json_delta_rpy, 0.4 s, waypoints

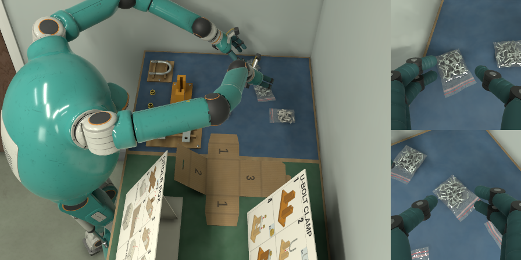R 704 -69 99, 61 26 -74, 48 -87 9, 49, tips 0 -34 146, 12 33 147, -12 33 147. L 724 88 93, 67 -21 -71, -39 -91 -10, 51, tips 0 35 145, 12 -33 147, -12 -33 147. Base. Camera -184 -1197 1557, 30 55 -78, 88 -48 0

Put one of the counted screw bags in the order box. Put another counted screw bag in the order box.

{"right": {"position": {"x": 21.7, "y": 14.9, "z": -68.8}, "rotation": {"roll": -0.3, "pitch": -0.2, "yaw": 0.0}, "thumb": {"thumb_x": 0.0, "thumb_y": -0.1, "thumb_z": 0.0}, "index": {"index_x": 0.0, "index_y": 0.7, "index_z": 0.7}, "middle": {"middle_x": 0.0, "middle_y": 0.1, "middle_z": -0.1}}, "left": {"position": {"x": 28.4, "y": -0.9, "z": -65.6}, "thumb": {"thumb_x": 0.0, "thumb_y": -0.3, "thumb_z": 0.0}, "index": {"index_x": 0.0, "index_y": 0.1, "index_z": 0.1}, "middle": {"middle_x": 0.0, "middle_y": -0.1, "middle_z": -0.1}}, "base": {"forward": -0.1, "left": 0.1, "turn_left": 0.0}}
